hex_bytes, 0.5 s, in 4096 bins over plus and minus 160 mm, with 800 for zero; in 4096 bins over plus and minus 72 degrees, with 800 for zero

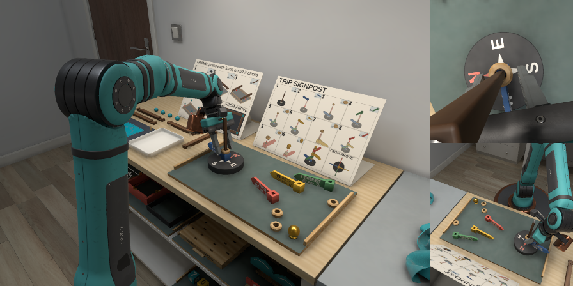R 17 544 981, 22 92 -31, -81 0 -58, 44. Camera 624, -1 47 88, 100 3 0

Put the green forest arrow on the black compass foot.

8C27FD6387FE80480099A
